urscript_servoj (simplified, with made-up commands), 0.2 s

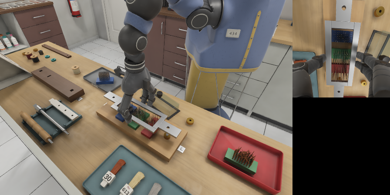R joints -20 130 10 115 -59 27 -11, 619 -535 86, 0 1 -100, -82 58 1, 83, tips 0 -55 176, 15 51 178, -15 51 178. Torso joints 496. Base. Camera 1036 -486 512, -75 -3 -66, -3 100 -1
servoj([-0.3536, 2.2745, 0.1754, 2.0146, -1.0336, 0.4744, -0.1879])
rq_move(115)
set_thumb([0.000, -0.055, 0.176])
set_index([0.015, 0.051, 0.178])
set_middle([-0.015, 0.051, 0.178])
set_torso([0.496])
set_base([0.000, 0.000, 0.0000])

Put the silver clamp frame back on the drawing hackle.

servoj([-0.3601, 2.2720, 0.1762, 2.0175, -1.0286, 0.4662, -0.1843])
rq_move(140)
set_thumb([0.000, -0.019, 0.169])
set_index([0.015, 0.023, 0.174])
set_middle([-0.015, 0.024, 0.174])
set_base([0.000, 0.000, 0.0002])
